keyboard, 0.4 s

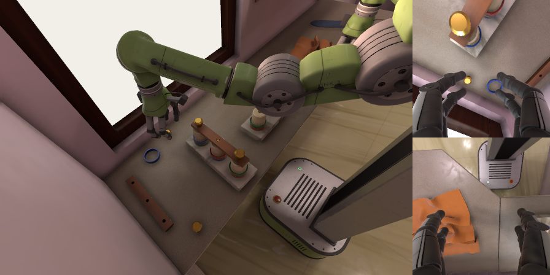R 465 465 667, 0 100 0, -69 0 -73, 126, tips 18 -74 147, 18 74 147, -18 74 147, -18 -74 147. L -167 478 394, 1 100 0, -22 0 -98, 55, tips 18 36 147, 18 -36 146, -18 -36 147, -18 36 147. Base. Camera 603, -7 81 58, 100 9 0

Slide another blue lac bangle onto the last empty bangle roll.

L> a65 f48 s28 e7
